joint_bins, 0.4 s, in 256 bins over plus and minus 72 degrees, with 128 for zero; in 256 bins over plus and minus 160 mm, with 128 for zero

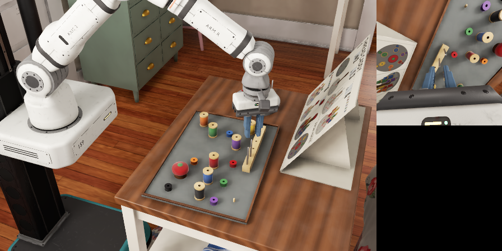R joints -8 40 86 0 54 66, 658 88 894, 0 0 -100, -85 -52 0, 19. Torso joints 451. Base. Camera 841 -811 1595, -31 74 -60, 93 36 -3

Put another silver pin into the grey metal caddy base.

128 130 129 128 126 128 45 128 128 128 128
